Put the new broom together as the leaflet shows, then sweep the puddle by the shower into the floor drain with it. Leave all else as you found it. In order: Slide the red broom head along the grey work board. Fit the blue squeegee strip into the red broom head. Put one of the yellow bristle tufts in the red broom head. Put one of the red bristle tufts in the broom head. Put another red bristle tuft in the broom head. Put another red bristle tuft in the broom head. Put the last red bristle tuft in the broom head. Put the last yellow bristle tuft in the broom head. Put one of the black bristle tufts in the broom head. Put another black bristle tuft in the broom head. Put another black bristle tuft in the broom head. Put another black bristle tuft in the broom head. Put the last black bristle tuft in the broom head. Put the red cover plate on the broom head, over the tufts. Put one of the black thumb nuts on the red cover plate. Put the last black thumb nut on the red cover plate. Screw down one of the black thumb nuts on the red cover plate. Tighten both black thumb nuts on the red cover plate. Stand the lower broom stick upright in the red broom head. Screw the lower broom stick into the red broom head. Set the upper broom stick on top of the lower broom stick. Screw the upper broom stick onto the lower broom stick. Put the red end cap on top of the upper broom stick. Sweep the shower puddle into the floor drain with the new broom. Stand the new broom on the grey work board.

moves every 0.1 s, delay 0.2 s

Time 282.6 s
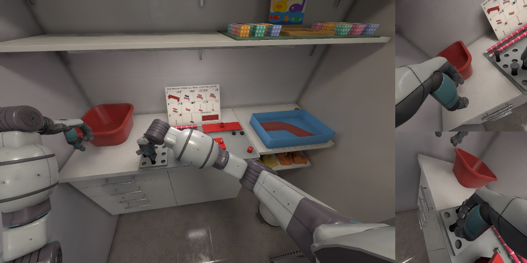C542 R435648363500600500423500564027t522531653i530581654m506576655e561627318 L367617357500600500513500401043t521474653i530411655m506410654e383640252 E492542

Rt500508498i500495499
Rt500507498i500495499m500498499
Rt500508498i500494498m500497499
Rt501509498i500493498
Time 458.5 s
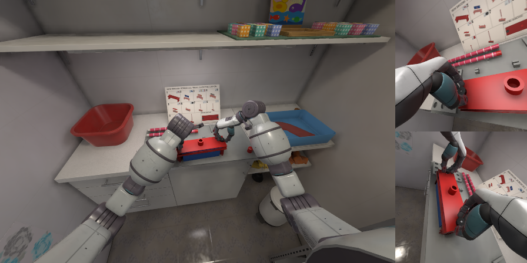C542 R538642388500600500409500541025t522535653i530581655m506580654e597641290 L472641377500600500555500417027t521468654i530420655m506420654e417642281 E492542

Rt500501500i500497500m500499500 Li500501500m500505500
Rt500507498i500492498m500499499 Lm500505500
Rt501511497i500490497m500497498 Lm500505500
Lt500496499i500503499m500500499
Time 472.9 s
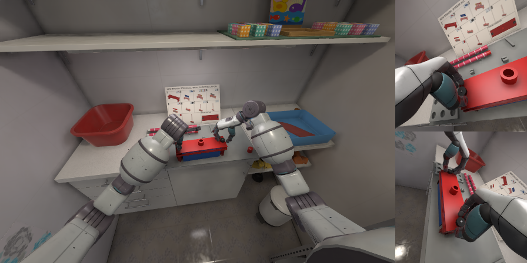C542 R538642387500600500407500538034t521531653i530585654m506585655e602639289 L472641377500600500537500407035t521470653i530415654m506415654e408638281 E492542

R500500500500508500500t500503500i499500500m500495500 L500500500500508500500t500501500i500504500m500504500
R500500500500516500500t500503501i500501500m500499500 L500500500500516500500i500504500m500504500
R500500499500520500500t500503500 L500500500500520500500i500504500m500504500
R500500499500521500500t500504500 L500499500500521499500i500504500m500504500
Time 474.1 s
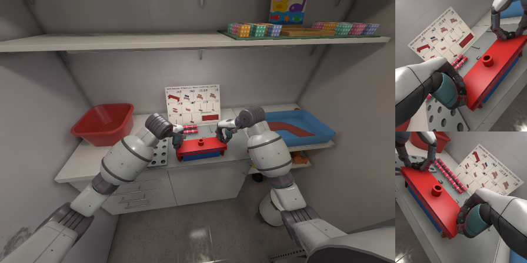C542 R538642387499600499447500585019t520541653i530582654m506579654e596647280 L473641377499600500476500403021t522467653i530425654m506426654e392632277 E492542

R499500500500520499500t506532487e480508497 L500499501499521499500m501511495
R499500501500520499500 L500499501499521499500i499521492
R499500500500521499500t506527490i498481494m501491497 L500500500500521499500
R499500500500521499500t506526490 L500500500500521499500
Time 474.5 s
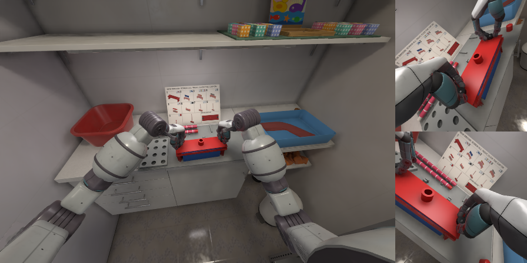C542 R538642386499600500477500597018t519541653i531581654m505579654e587651277 L473641377499600500446500416018t522464653i530426654m506427654e386627278 E492542

R499500500500521499500t507530488i498479493m501490496 L500500500500520500500
R499500501500521499500t508533486i498477492m501488495 L500500500499520500500
R499500501500521499500 L500500500499521500500
R499500501500520499500 L500500500499520499500
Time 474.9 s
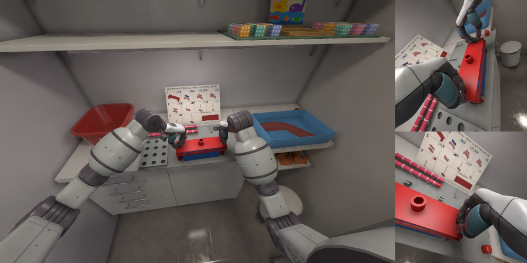C542 R538642387499600500502500600018t519541653i531581654m506579654e581653277 L474641377500600501426500432018t522464653i529426654m505427654e384624280 E492542

R500500501500513499500 L500499500500513499500
hold
hold
Rt511534487i499479493
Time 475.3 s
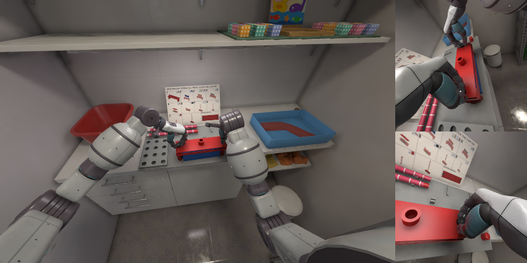C542 R538642387499600500527500596018t517541653i530580654m506579654e574654278 L474641377501600500412501453018t522464653i529426654m505427654e384621283 E492542

hold
hold
R500499500t512534486 Lt501468488i500522491m501512495
L499499498
R500498499
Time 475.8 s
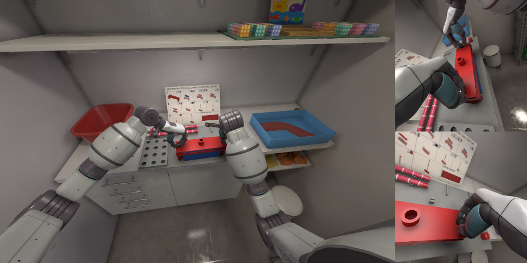C542 R538642387500600500527500596019t518541653i530580654m506579654e574654278 L474641377501600500411501454018t522464653i529426654m505427654e383621283 E492542

hold
hold
hold
Rt506518495i500489497m500494498 Lt500484495i500511496m501506497
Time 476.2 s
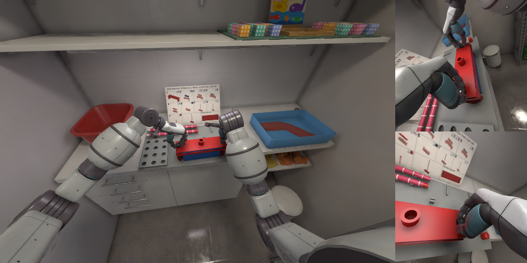C542 R538642387500600500527500596019t519541653i530581654m506579654e574654278 L473641377501600500411501453017t522464652i529426654m505426654e383621282 E492542

R500499501t500499500i500499500m500499500 Lt500499500i500501500m500501500
Ri500501500m500501500 L500499500t500501500i500499500m500499500
hold
Rt500501500i500501500m500501500 Lt500500499i500500499m500499500
Rt500500499i500501500m500501500 Li500499500m500499500
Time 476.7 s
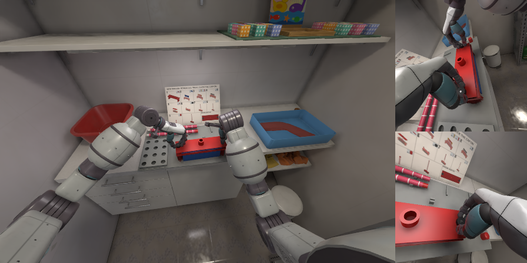C542 R538642387500600500527500596022t519538653i530582655m505579655e573654279 L473641377501600500411501453021t522466653i530424655m505425654e383621283 E492542

Rt501496500i500505500m500505500 Lt500504500i499495500m500495500
Rt502491500i500507500m500506500 Lt500507501i500490500m501488500
Rt502492500i500505500 Lt500505501m501490500
Rt502496500i500501500m500501500 Lt500501500i500496500m501495500
R500500499500496500500t501500500i500498500 L500500500500493501500t500498500
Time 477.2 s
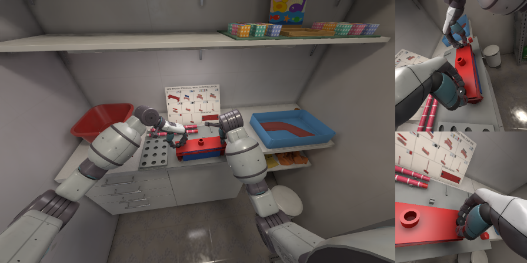C542 R538642387500600500528500596035t520532653i530588655m505585655e573654279 L473641377501600500411501454035t522471653i529416654m505416654e383621283 E492542

R500500499500488500500i500497500 L500500500500480501500i500501500m500501500
R501500499500479500500 L500500499500466500500
R502499499500473501500 L500499499500457500500
R502499499500471501500 L501499500500452500500
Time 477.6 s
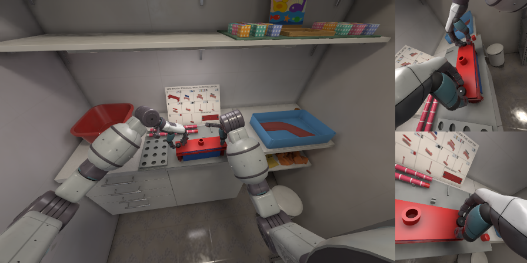C542 R538642387500600500517500598036t521530653i530587655m505585655e578654278 L473641377500600500421500439036t522470653i529414654m506414654e383623280 E492542

R501499500500470501500 L501499501500451501500
R501500501499469501500 L500500501501451501500
R501500501499469501500 L500500501501451502500
R501500501500471501500 L500500501500452502500
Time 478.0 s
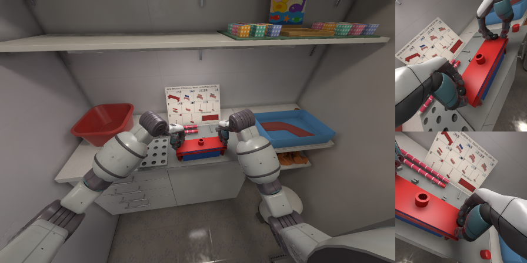C542 R538642387501600500483500598035t521530653i530586655m505585655e586652278 L473641377501600499467499406035t522470653i530414654m506414654e388629278 E492542

R501499501500472501500 L500500500500454502500
R502499501500479501500 L500500499500465502500
R501499501500489501500 L500500499500482502500
hold
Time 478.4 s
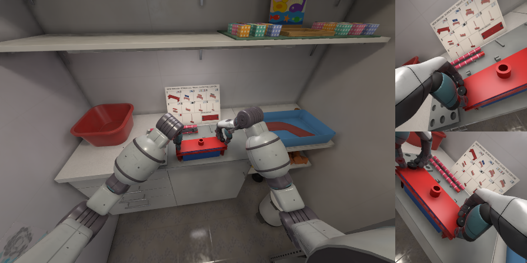C542 R538642387501600500441501581035t521530653i530586655m505585655e597645282 L472641377502600499538499408035t522470653i530414654m506414654e408638281 E492542

hold
hold
R499501501t500501500i500498500m500498500 L500500502t499499500i500501500m500502500
R499502502t500504500i500494500m500495500 L500500503t499496500i500504500m500505500
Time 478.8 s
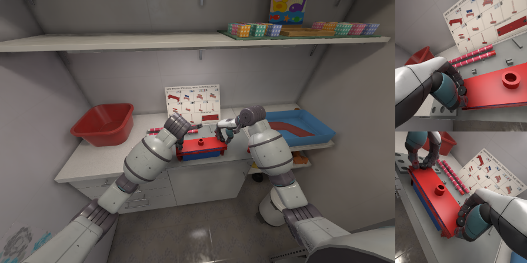C542 R538642387500600500437500578035t521530653i530586655m505585655e598645282 L473641377501600499546499411035t522470653i530414654m506414654e410638282 E492542

Rt500504500m500495500 Lt500496500i500504500m500505500
R499500501500501500500t500504500i500494500m500495500 L499501501500503500500t500496500i500504500m500505500
R499500500500508500500t500504500i500494500m500495500 L500501500500521500500t500501500i500504500m500505500
R499500500500515500500t500504500i500499500m500495500 L501501500500540500500t500501500i500504500m500505500e458488488
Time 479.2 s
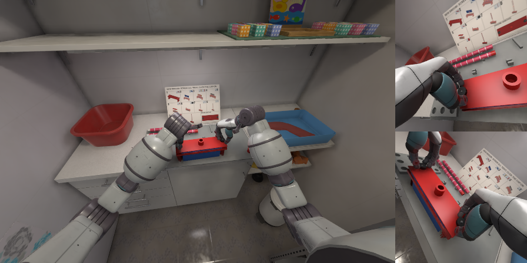C542 R538642387500600500437500578028t521533653i530581655m506581655e597645282 L472641378500600499546499411029t521467653i530418654m506419654e410638283 E492542

R499500500500519500500t500499500m500495500 L500500500500552499500i500505500m500505500
R499500500500520500500t501501500i499496499m500499500 L499500500500554498500i500505500m500505500
R499501500500520500500t503514497i499488497m501496498 L500500500500554498500i501500500m500505500
R500501500500520499500t504528491i499481494m501492496 L501500499500554498500m500505500
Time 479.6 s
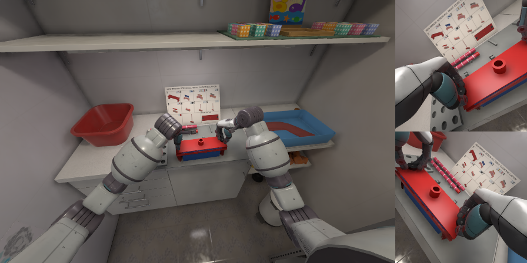C542 R538642388499600500454500589024t520534653i530580655m505577655e593648280 L473641378498600499493499400024t521468653i530422655m506425655e393632279 E492542

R500500500500520499500t505536486i499478491m501488494 L501499498500554497500m500505500
R500500500500520499500t505532489i499481493m500488495 L500499499499553497500t500492499i499507499m500502499
R500500500500519499500t505527491i500484494m500489495 L500499500499552498500t502479495i499515496m501504497
R500500501500519500500t508532488i500482493m501487494 L500499500499550498500t503468489i499523491m501507495
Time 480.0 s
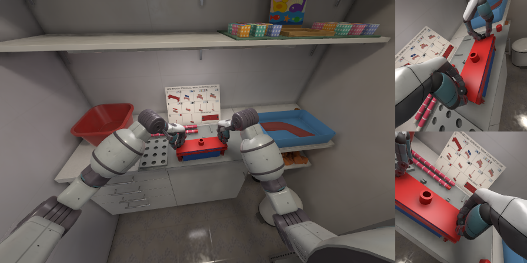C542 R538642388499600500480500598018t519537653i529575654m506577655e587651279 L473641378498600500427499431021t521468653i531421655m506431655e382621281 E492542

R501500501500519500500t510534487i499482493m501486494 L500499500499536498500t503468488i499525490m501509495
R500499501500519499500 Lt503468488i499528489m500509496
R500499500500514499500 Lt504470489i499527490m500507497
L500499499500501500500t503477492i499523492m500503499
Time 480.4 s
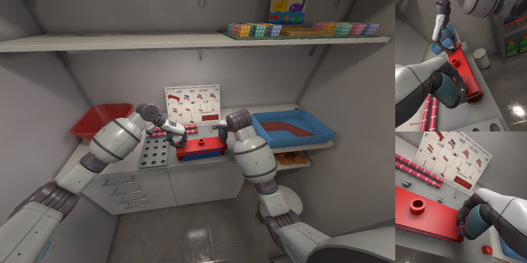C542 R537642388499600500506500600017t516538652i530573654m506577655e580653279 L473641377500600501402500482014t521462652i530422655m506434652e384616288 E492542

Rt514534487 Lt504474491i498525491m501503499
L500499499t505471489i498528489m501504498
Lt505469489i498529489m500505498
hold
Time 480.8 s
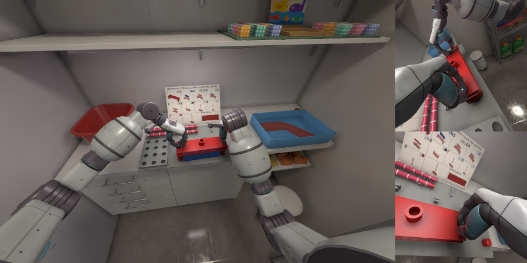C542 R537642388499600500515500599017t514538652i530572654m505578655e578653279 L473641378501600501401501483013t520462652i531421655m506435652e384616289 E492542

R501500500t516534487
R501501500500501500500
R501502500500505500500
R500502500500510500500
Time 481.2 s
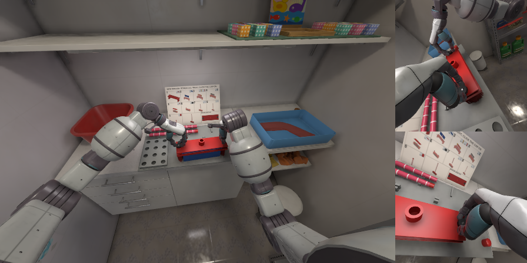C542 R538642388499600500514500599017t516538653i530572654m505578655e578653279 L473641378501600501401501484013t521461652i528420656m505435652e384616289 E492542

R500501500500514500500
R500501500500516499500
R500501500500516499500
R501501500500516500500t515534487i499484494e488500505
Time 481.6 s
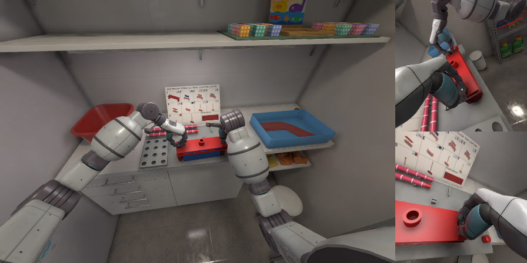C542 R537642388499600500525500597017t517538653i530572654m505578655e575654279 L473641378501600501401501484013t521461652i528420656m505436652e384616289 E492542

R501501500500512500500e495498505
R501501499499507500500 Li501531488m501503499
hold
Rt516534486m501485493
